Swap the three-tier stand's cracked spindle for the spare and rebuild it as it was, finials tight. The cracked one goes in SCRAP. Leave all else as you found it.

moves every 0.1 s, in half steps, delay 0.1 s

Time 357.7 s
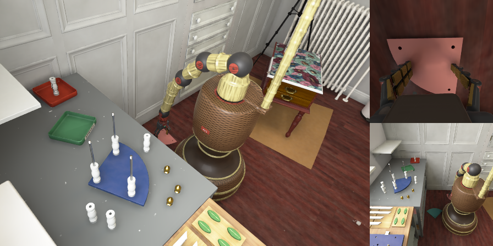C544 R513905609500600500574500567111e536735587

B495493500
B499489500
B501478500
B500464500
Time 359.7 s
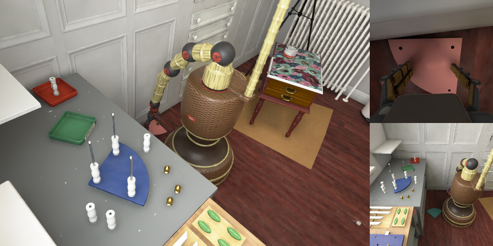C544 R491905632497600503572500570110e517735609

R487498511505496505500
R487498511505496505500
R490498508505496505500
hold
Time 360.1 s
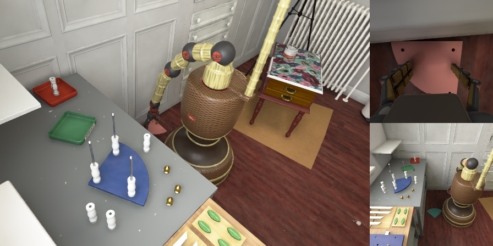C544 R488905634493600506569501572110e518736608

R499498504
hold
R500498502
hold
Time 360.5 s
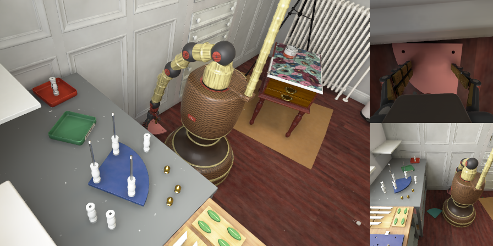C544 R488905635492600506569501573110e518736608

hold
R502488500
R504478499
R510460492500500498500
R519450482497500495500
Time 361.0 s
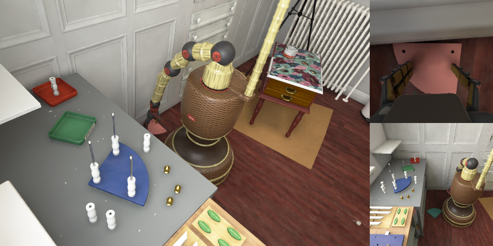C544 R488903635492599507569501573110e517734609

R524446479495500495500
R524454477495500495500
R519466482
R511476488497500497500
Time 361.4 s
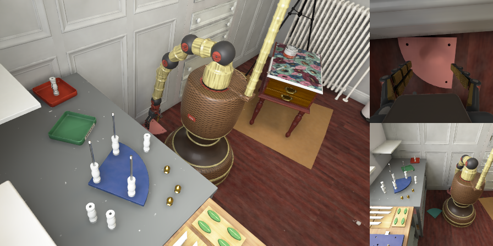C544 R492894631495600505569500573110e513722613

hold
R502494500
hold
hold
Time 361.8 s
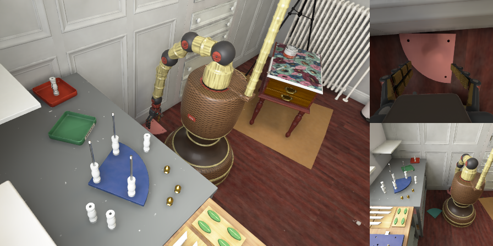C544 R493891630496600503569500573110e512719614

hold
B500504500
B498515500
B496530500
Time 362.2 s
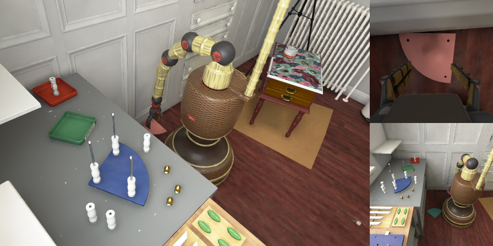C544 R494891629496600503569500573110e512719614

B494545499
B494555499
B493559499
B494557500
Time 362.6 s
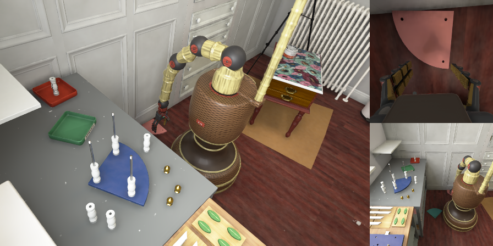C544 R509891619496600503569500573110e525718605

B494549499
B496536499
B498519500
hold
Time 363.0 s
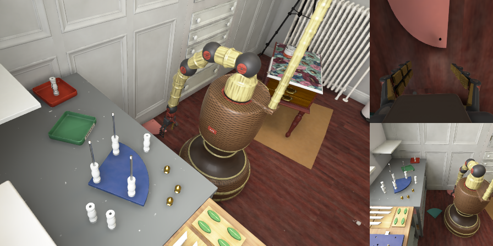C544 R524891608496600503569500573110e541719593

hold
hold
hold
hold
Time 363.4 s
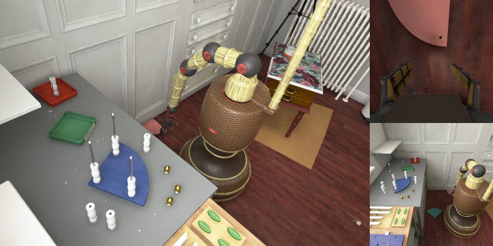C544 R524891608496600503569500573110e542719592

hold
hold
R500498502500492500460
R500498502500480500460
R499498506502462499460
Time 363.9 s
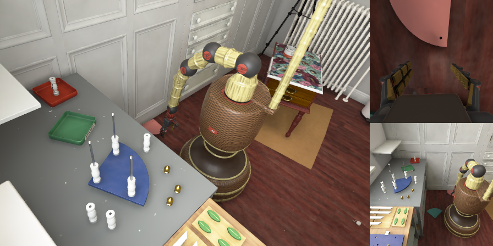C544 R524891608496600503566500575110e542719592

R498500508502444499500
R495502511504424499460
R495502511503410497460
R493502513505400497460
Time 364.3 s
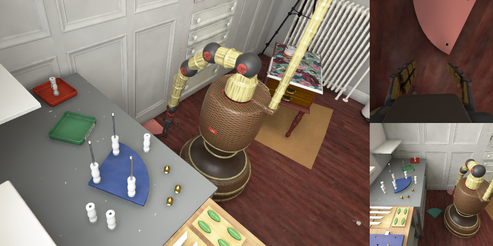C544 R523892609496600503537499593090e543720592

R492502515505396497460
R495502513505400497460
R495502513505410497463
R498502510502424499500
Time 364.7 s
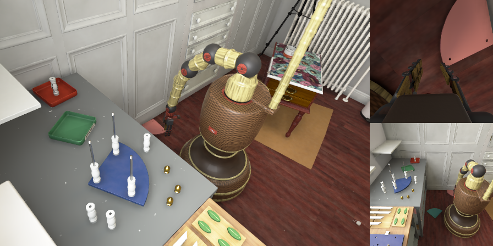C544 R522893612496600503461495592049e544722592

R498504508502438499500
R494512507502456499500
R497524503502472499500
R500526500500486500500
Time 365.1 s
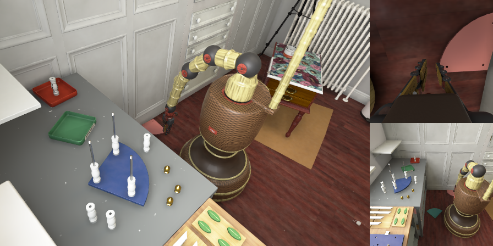C544 R521895614497600503429495570026e545724592

R500518502
hold
hold
hold
